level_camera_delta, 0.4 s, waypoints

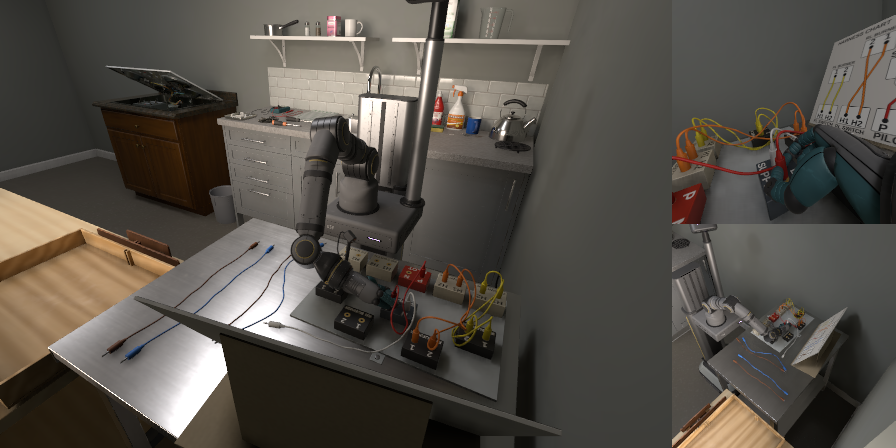R 134 483 535, 82 55 16, 30 -16 -94, 1, tips 19 29 90, 16 47 91, 5 37 53. Base. Camera 621, 1 49 87, 100 -1 0

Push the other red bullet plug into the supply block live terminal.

R499510500496500498499t498518489i503483488m500500500 B500500500
